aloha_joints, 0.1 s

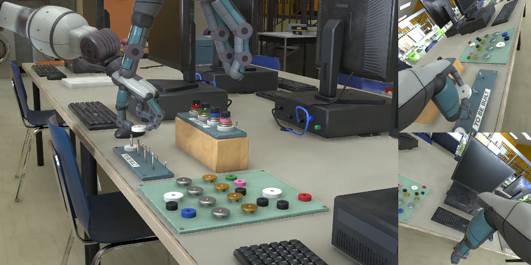R joints 83 90 -39 129 75 -72 41, 585 -420 342, 0 0 -100, 100 0 0, 119, tips 21 -14 152, 30 130 154, 6 130 155. L joints 76 79 -66 126 58 -43 23, 596 303 86, 4 -1 -100, -86 52 -4, 23, tips 24 -28 134, 25 -87 135, 9 -56 79. Torso joints 406. Base. Camera 459 -1159 428, 19 95 -23, 98 -20 1
[1.329, 1.378, -1.149, 2.196, 1.004, -0.742, 0.405, 0.19, 0.024, -0.028, 0.134, 0.025, -0.087, 0.135, 0.009, -0.056, 0.079, 1.441, 1.571, -0.686, 2.248, 1.308, -1.256, 0.720, 1.00, 0.021, -0.014, 0.152, 0.030, 0.130, 0.154, 0.006, 0.130, 0.155, 0.406, 0.000, 0.000, 0.000]

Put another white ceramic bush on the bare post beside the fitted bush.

[1.327, 1.425, -1.145, 2.162, 1.109, -0.699, 0.293, 0.06, 0.025, -0.031, 0.132, 0.026, -0.083, 0.134, 0.009, -0.056, 0.079, 1.441, 1.570, -0.686, 2.247, 1.307, -1.259, 0.719, 1.00, 0.021, -0.014, 0.152, 0.030, 0.130, 0.154, 0.006, 0.130, 0.155, 0.406, 0.000, 0.000, 0.000]
